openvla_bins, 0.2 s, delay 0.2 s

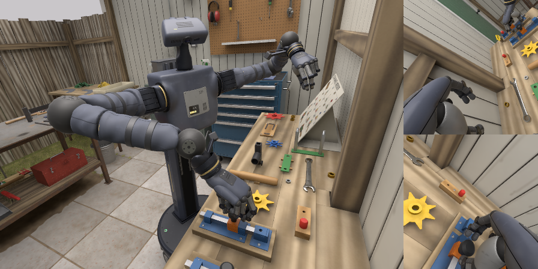R 87 204 548, 6 90 43, 91 12 -39, 35, tips 15 22 124, 24 72 125, 6 72 125, -10 40 66, -22 39 60. L 406 -187 806, 35 92 14, 17 -21 96, 47, tips 15 -16 124, 24 -78 126, 7 -78 125, -10 -40 66, -21 -39 59. Base. Camera 508, -8 -90 -42

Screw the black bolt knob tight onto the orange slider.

128 128 129 123 74 103 91 128 128 128 128 128 128 128 128 128 128 128 128 128 128 128 128 128 128 128 128 128 127 128 128 128 128 128 128 128 128 128 128 128 128 128 128 128 128 128 128
